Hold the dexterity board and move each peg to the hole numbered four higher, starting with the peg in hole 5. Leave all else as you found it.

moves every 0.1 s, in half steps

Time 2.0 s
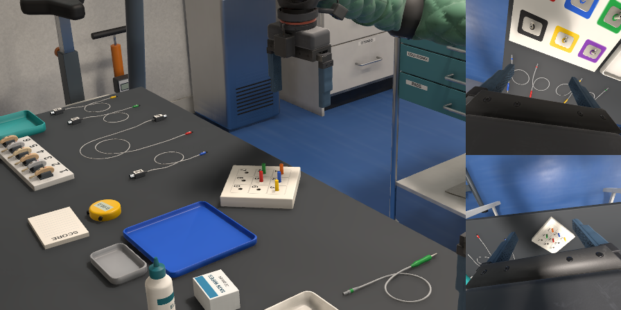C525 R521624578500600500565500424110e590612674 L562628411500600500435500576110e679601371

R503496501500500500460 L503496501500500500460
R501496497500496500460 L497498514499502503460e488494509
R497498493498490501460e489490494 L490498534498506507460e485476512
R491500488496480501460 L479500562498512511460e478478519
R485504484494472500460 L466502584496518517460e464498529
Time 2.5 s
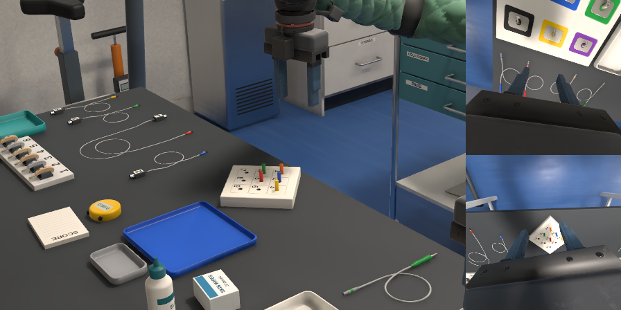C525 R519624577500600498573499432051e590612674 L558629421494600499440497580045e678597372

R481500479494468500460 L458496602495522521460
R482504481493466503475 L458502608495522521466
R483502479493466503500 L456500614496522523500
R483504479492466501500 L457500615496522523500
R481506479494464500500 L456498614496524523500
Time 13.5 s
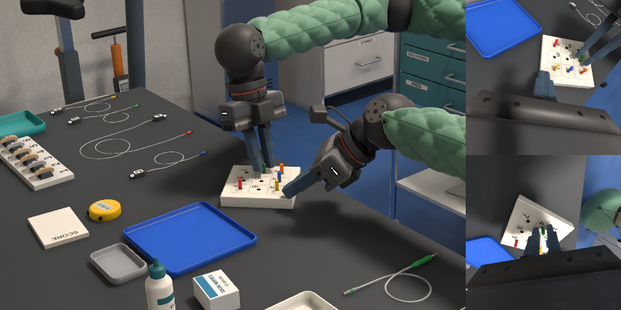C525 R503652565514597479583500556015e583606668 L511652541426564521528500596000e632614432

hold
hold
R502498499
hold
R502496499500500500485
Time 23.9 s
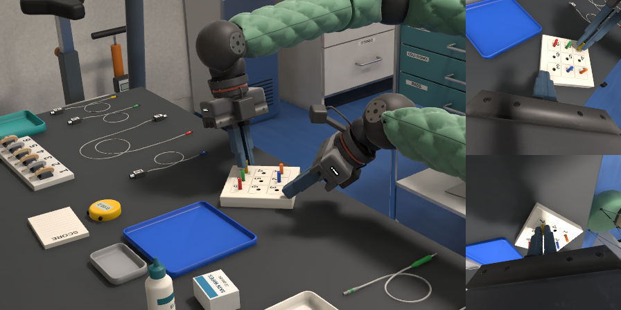C525 R495650567514597479583500556005e580600664 L511652541426564521528500596000e632614432

R502508499
R502500499
hold
hold
R504496499500500500510
hold
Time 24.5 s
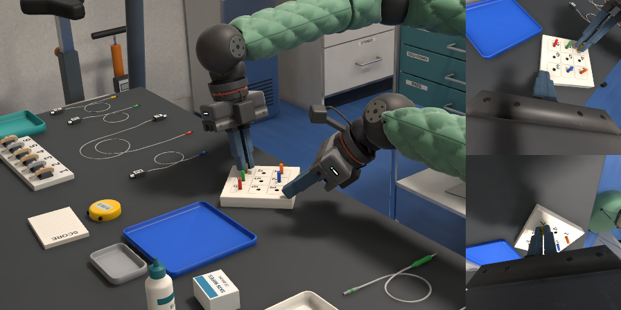C525 R495652566514597479583500556014e580600664 L511652541426564521528500596000e632614432

hold
R503496501
R503490501
R503478501e493498494
R506468498 Le495518515
R512468493
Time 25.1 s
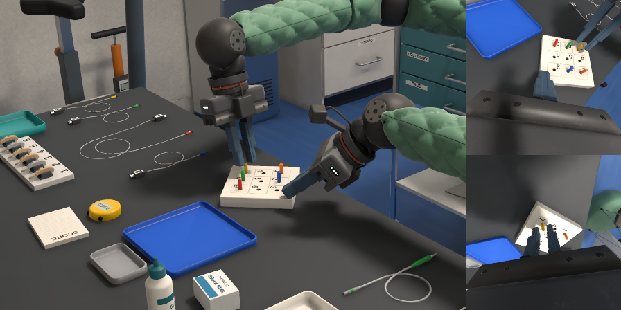C525 R495649566514597479583500555015e580601664 L511652541426564521528500596000e632614432

R524472484
R539480472
R550490463 L502506499
R552498463
R544506470
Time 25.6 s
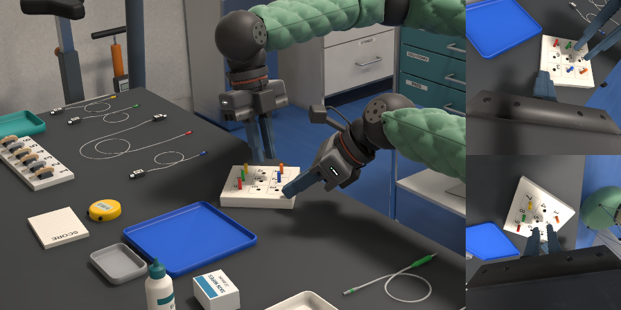C525 R505645559514597479583500555015e581601665 L511652541426564521528500596000e632615432

R533514479
R519520488
R510524494
R506520498
R504510499
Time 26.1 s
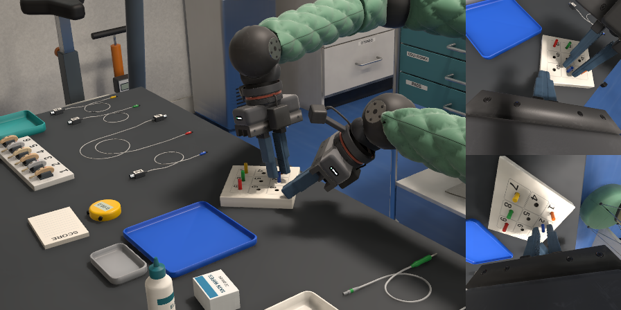C525 R509651556514597479583500556015e581602665 L511652541426564521528500596000e632615432

R502504499
hold
hold
hold
R502496499500500500485
hold
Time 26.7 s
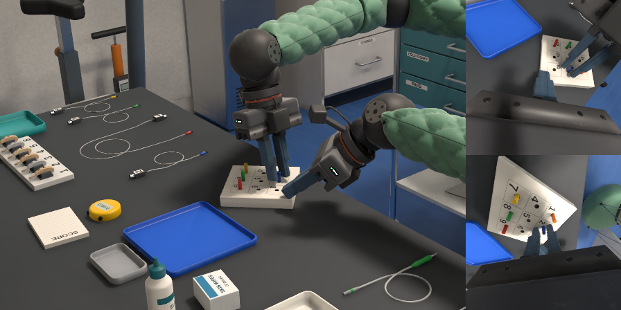C525 R509652555514597479583500556015e581602665 L511652541426564521528500596000e632615432

hold
R504496500
R504490500
R502482499
R502476499
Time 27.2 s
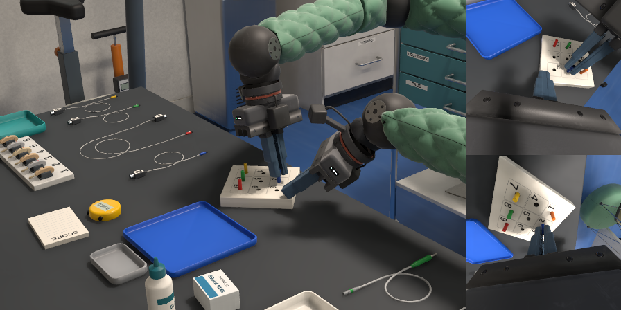C525 R509651555514597479583500556005e581602665 L511652541426564521528500596000e632615432

R502474499
R496476495
R483482485
R472488479
R467494476
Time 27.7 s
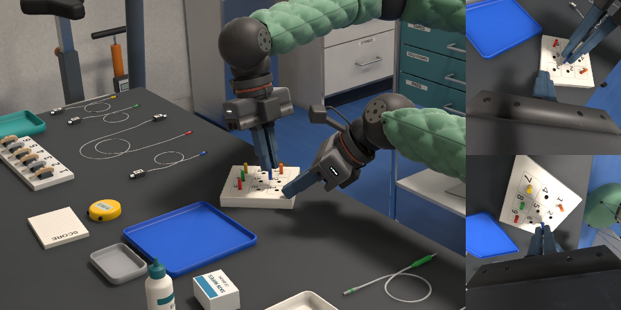C525 R504646552515597479583499556005e578597662 L511652541426564521528500596000e632615432

R472500479
R481502484
R491502493
R497502497
R499502498
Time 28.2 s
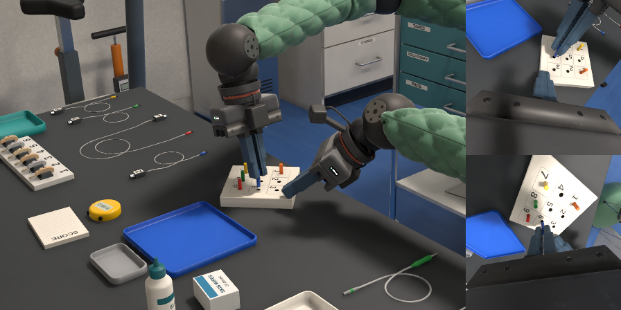C525 R500648549514597479583500556005e575592657 L511652541426564521528500596000e632615432

hold
hold
R503498501
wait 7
R504498500
R504502500
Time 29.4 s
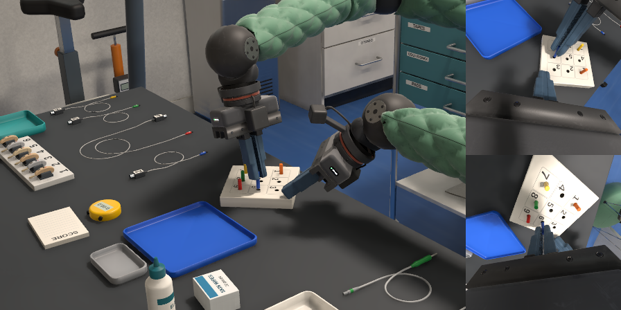C525 R500648549514597479583500556005e575592657 L511652541426564521528500596000e632615432

R503506501
R503508501
R503512501
R503514501
R502508499
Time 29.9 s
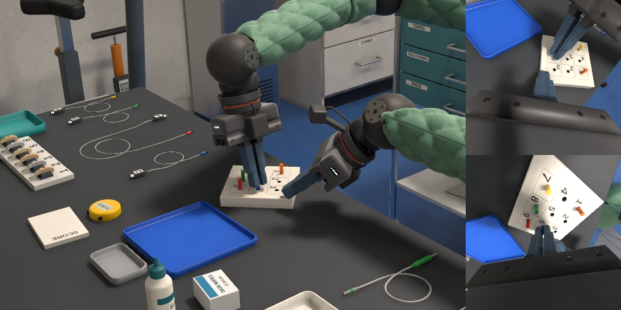C525 R500652549515597479583500556005e575593657 L511652541426564521528500596000e632615432

hold
hold
R503496501498500501510
hold
hold
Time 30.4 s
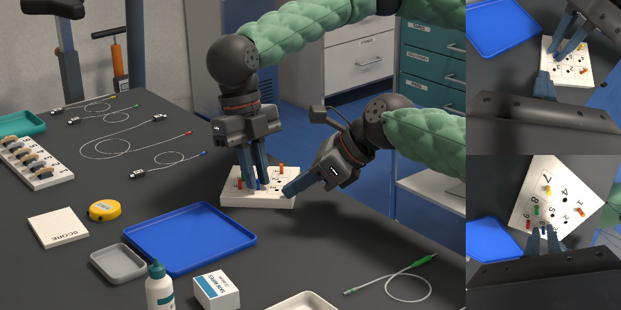C525 R500652549514596478583500556015e575593657 L511652541426564521528500596000e632615432

R504496499
R504494499
R504484499
R503472501
R507468506e496500495
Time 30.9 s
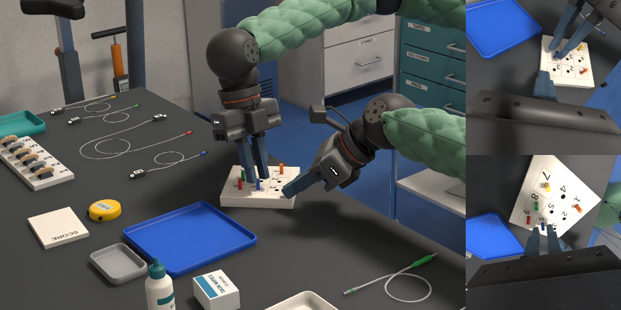C525 R500648549514597478583500556015e575592657 L511652541426564521528500596000e632615432

R514468514e501510504
R524476529
R534484543
R538496549
R538502548
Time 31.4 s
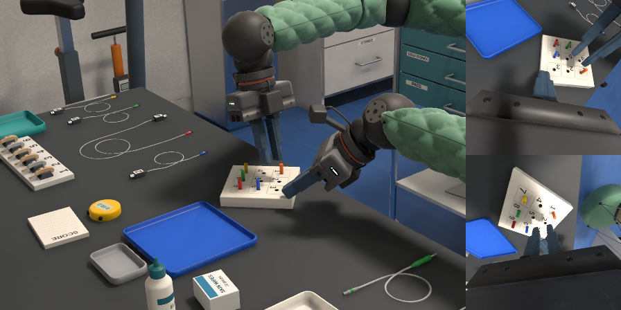C525 R507645559514596478583501556015e581602666 L511652541426564521528500596000e632615432

R529510536502500499500 L502506499
R519518521
R510522509
R506522504 L502506499
R503516501
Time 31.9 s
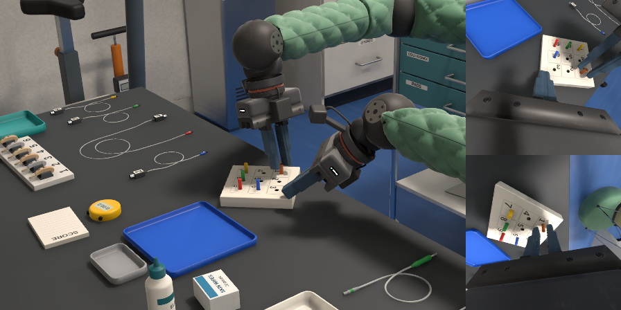C525 R511651563514597479583500556015e586609670 L511652541426564521528500596000e632615432

R503508501
hold
hold
L502506499
R502498499
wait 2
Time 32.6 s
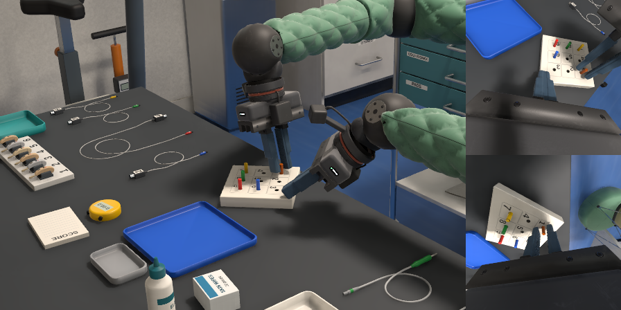C525 R511652564514597479583500556015e586610670 L511652541426564521528500596000e632615432

R504496499500500500485
hold
hold
R503496501
hold
hold
